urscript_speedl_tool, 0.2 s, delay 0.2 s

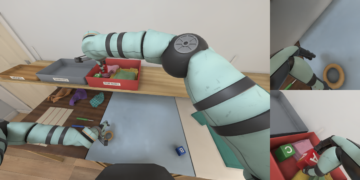R -182 256 465, -4 98 20, -20 -21 96, 35, tips 13 12 105, 18 60 105, 3 60 105. L -192 611 246, 0 100 1, -11 1 -99, 81, tips 13 10 103, 17 -85 105, 3 -90 106. Base. Head 0 40. Camera 698, 0 68 73, 100 0 0

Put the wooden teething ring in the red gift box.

speedl(in_tool([0.010, 0.013, 0.025, 0.08, 0.05, 0.01]), a=5) # right
rq_move(192) # right
set_thumb([0.000, 0.000, 0.000]) # right
set_index([0.000, 0.000, 0.000]) # right
set_middle([0.000, 0.000, 0.000]) # right
speedl(in_tool([0.000, -0.005, 0.036, 0.00, 0.00, 0.00]), a=5) # left
rq_move(0) # left
set_thumb([0.000, 0.000, 0.000]) # left
set_index([0.000, 0.000, 0.000]) # left
set_middle([0.000, 0.000, 0.000]) # left
set_base([0.000, 0.000, 0.00])
set_head([0.00, 0.00])
